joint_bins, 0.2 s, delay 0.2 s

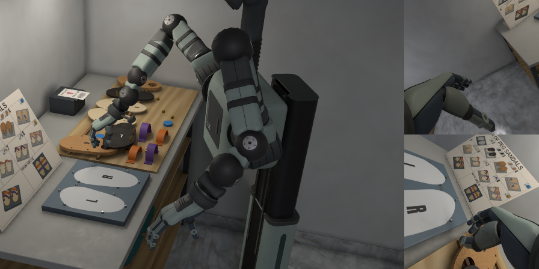R joints 151 67 -10 123 11 20 -62, 418 -361 88, 0 5 -100, 100 3 0, 22, tips 13 23 104, 17 63 106, 4 51 105, -10 47 102. L joints 159 2 -75 134 -57 -13 -44, 327 416 297, -1 -1 -100, -100 -1 1, 81, tips 13 10 103, 18 -89 104, 3 -90 105, -11 -90 102. Torso joints 765. Base. Camera 555 1294 1051, -26 -84 -48, -97 24 9

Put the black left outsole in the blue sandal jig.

128 128 128 128 128 128 128 25 128 130 128 128 125 128 128 126 128 128 128 128 128 128 128 128 128 128 128 255 128 128 128 128 128 128 128 128 128 128 128 128 128 128 128 128
